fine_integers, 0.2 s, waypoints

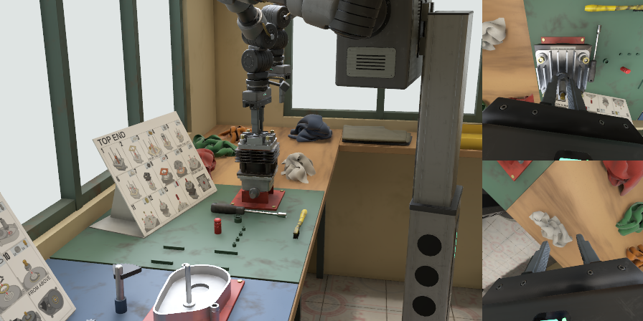R 489 -311 1083, 0 0 -100, 98 -20 0, 52. L 426 -13 1043, 0 0 -100, 3 100 0, 20. Base. Camera -250 1547 1435, 41 -87 -28, -91 -42 -1
48918,-31056,108254,24317,19871,-4,5241,42596,-1337,104314,399,31400,5,1991,0,0,0

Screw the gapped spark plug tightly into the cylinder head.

48893,-31106,108250,24319,19871,3,5241,42616,-1353,104299,271,31406,-2,2991,-1,0,0
